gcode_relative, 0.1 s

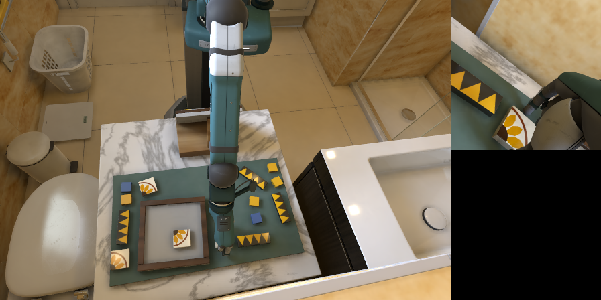R 779 54 28, 1 1 -100, 100 4 1, 38, tips 16 10 125, 15 83 125, 6 43 74. Base. Camera 936 -12 822, -49 7 -87, -1 100 9

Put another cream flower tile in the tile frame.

G91 G1 X0.0 Y0.0 Z0.0 A0.0 B0.0 C0.0 S37.1
M100 (thumb) -0.5 1.6 0.0
M100 (index) 0.0 -2.3 0.0
